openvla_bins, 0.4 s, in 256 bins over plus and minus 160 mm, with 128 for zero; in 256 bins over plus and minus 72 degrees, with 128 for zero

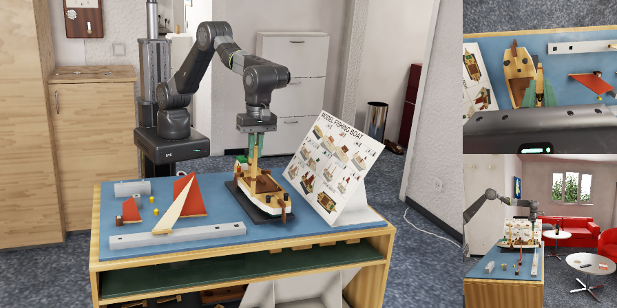R 70 -2 1318, -3 94 35, -96 8 -28, 11. Base. Camera 713, 3 -94 -35

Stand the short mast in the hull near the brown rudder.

173 118 155 128 126 127 0 128 128 128
